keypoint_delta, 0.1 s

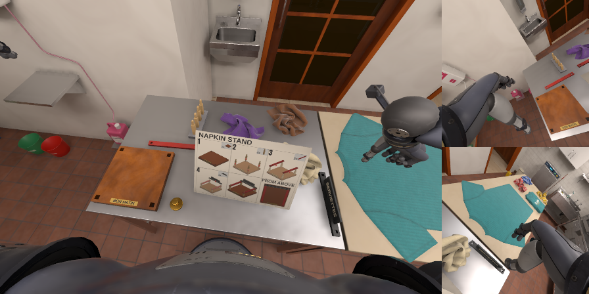R 441 438 249, 0 100 0, 99 0 12, 51, tips 15 14 124, 24 79 126, 6 80 125, -10 40 66, -21 39 60. L -442 203 304, 0 100 0, -5 0 -100, 96, tips 15 12 123, 21 -106 124, 4 -106 125, -13 -107 122, -28 -104 102. Base. Head 3 57. Camera 790, 0 84 54, 100 0 0

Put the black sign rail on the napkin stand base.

R515545486495500510505500491t500500500i500500500m500500500r500500499l500501500 L500500500
